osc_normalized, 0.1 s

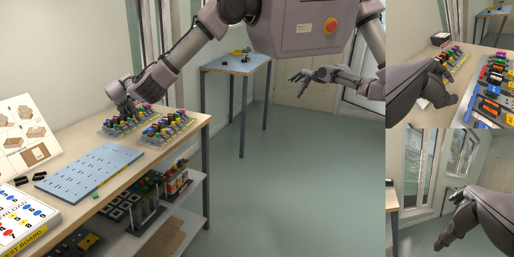R 317 -240 211, 45 38 -81, 89 -17 42, 96, tips 15 -12 123, 26 105 124, 5 106 125, -16 106 122, -40 102 103. L 457 514 101, 1 -41 -91, -99 -12 5, 17, tips 15 -24 124, 22 -69 126, 5 -43 75, -11 -40 66, -27 -38 60. Base. Camera -848 569 655, 87 -22 -44, -26 -97 -3

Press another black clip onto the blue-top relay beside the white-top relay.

[0.000, 0.000, 0.000, 0.000, 0.000, 0.000, -1.00, 0.000, 0.000, 0.000, 0.000, 0.000, 0.000, 0.000, 0.000, 0.000, 0.000, 0.000, 0.000, 0.000, 0.000, 0.000, 0.000, 0.000, 0.000, 0.000, 0.000, 0.000, 0.64, 0.000, 0.000, 0.000, 0.000, 0.000, 0.000, 0.000, 0.000, 0.000, 0.000, 0.000, 0.000, 0.000, 0.000, 0.000, -0.023, 0.041, 0.000]
